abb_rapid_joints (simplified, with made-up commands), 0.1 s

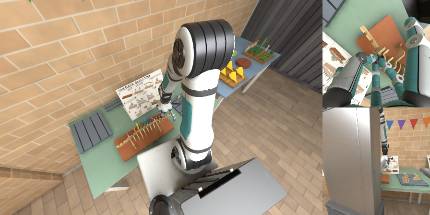R joints 9 15 139 2 24 -111, 409 -49 179, 3 1 -100, -19 98 0, 3, tips 0 -9 146, 89 -29 145, 5 8 147, -7 8 147, -90 -29 145. Torso joints 759. Base. Camera 7 157 913, 51 -23 -83, -41 -91 0
MoveAbsJ [8.7,15.1,138.7,1.9,24.3,-111.1], v10, fine, tool0;
g_MoveTo 3.2;
Set_thumb [0.0,-8.7,146.3];
Set_index [89.2,-29.2,145.5];
Set_middle [5.4,7.8,147.2];
Set_ring [-6.9,8.0,146.9];
Set_little [-89.8,-29.2,144.8];
Set_torso [758.7];
Set_base [0.0,0.0,0.0];

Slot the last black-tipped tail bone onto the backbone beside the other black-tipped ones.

MoveAbsJ [8.6,15.8,138.7,1.9,23.6,-111.2], v30, fine, tool0;
g_MoveTo 0.0;
Set_thumb [0.0,4.2,138.4];
Set_index [89.7,-29.1,144.7];
Set_middle [-4.5,-7.1,135.4];
Set_ring [-1.7,0.0,141.8];
Set_little [-89.5,-29.0,144.9];
